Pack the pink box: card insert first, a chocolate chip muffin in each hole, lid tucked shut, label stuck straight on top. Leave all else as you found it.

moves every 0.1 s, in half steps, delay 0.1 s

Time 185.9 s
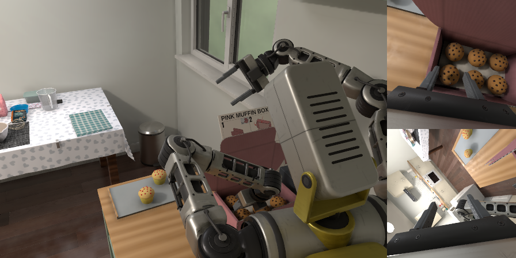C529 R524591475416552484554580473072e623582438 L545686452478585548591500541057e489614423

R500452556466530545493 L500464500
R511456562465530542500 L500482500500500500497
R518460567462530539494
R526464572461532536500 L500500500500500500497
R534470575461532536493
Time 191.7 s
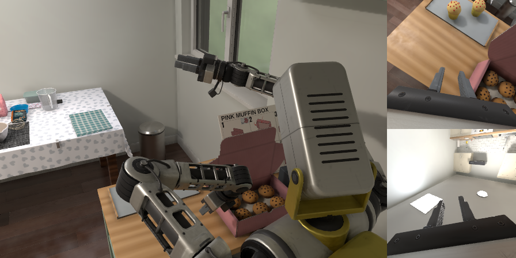C529 R487574505404481518478521405034e604600465 L511677436462585537570500571033e470609387

R544498607483556506500 L499488508500514500500
R561502610475560507500 L500480512502524500500
R574506605470560510500 L500474516502532500500
R587514597466558511500 L500472516500538500500
R593526588462554513500 L499470518500538500500
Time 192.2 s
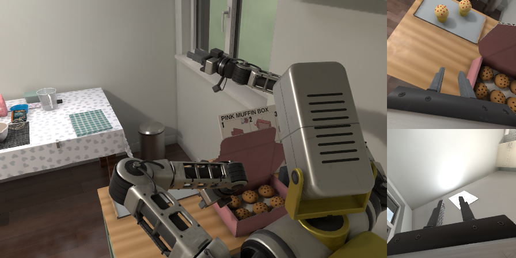C529 R499574530423483561437503422034e605599465 L511674439469584544581499559033e467607383

R597534574458550514500 L499470518502538500500
R597544560454546514500 L499470518502538500500
R595552545451542515500 L500472516500538498500e478492467
R592560533449540515500 L500470516500538498500
R586568518447536517500 L499470518502538500500
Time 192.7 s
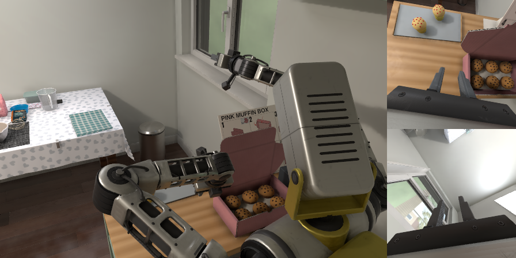C529 R527586549461511591412466467034e609597464 L511665444489584553597499523033e460606375

R580572505447532517500 L500470516502538500500
R575576494445528517500 L500472514502536500500
R569576485443526516500 L500472516502536500500
R562574474443524518500 L500472516500538500500
R557574466443520520500 L500470514500538500500
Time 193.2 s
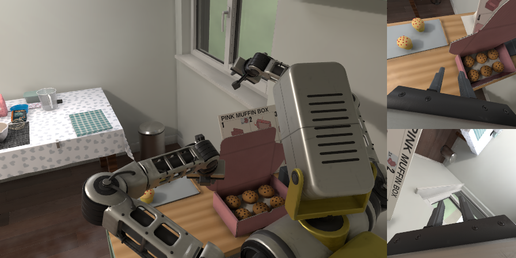C529 R547606549481553583416448514034e614599465 L511657448507583555599499489033e456606368

R553572455443518520500 L500470514502538500500
R550568446440516522500 L500470514502538500500e495506495
R545564440440514522500 L500474514502538500500e498506500
R541558437440512522500 L500478516502538500500
R542552433440512522500 L499482520500538500500
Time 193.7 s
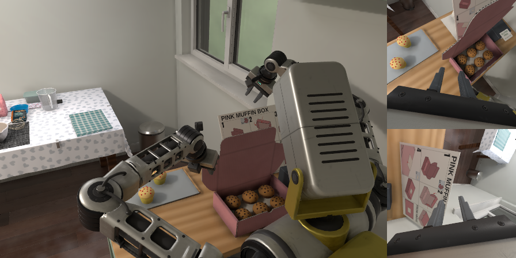C529 R561624535477585548431452554034e623603466 L511649452526583550590499456033e454608367

R544546431440510524500 L497488524500538500500
R550542430440510526500e551528493 L496496526502538500500
R556538431442512526500e558528488 L494498527502538500500
R570540433442514524500 L494500527502538500500
R583542437442514522500 L494500527502538500500
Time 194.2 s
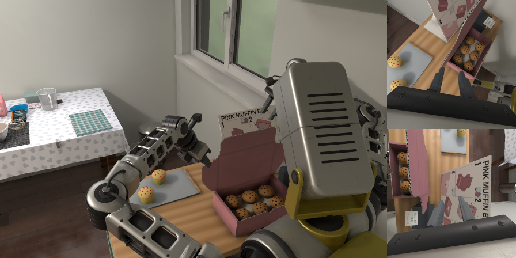C529 R574635517460591502446475581034e636611464 L510647459542582538569499427033e456614372

R584540449453514518500 L494500527502538500500
R574536462464514511500 L492500527502536500500
R554528475477510507500 L493502519502528500500
R534518487488506502500 L496500514502518500500
R515508494 L497500506500510500500
